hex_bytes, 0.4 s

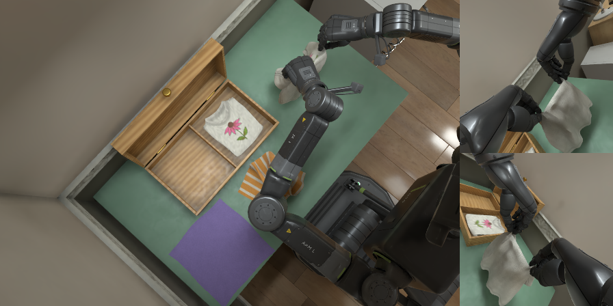R 284 1104 493, -20 98 3, -97 -20 16, 0, tips 15 43 124, 23 56 127, 6 44 124, -13 47 121, -27 49 109. L 207 1102 406, -6 98 20, 28 21 -94, 0, tips 14 -45 123, 18 -58 126, 4 -46 123, -13 -48 122, -28 -50 109. Base. Camera 2115, 0 99 15, 100 0 0

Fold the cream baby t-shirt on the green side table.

81A81F8018077FB7FFFFF8008008008008008008008008008008008008008008007DC8058048018097FEFFF8008008008008008008008008008008008008008008007CE7A97F4
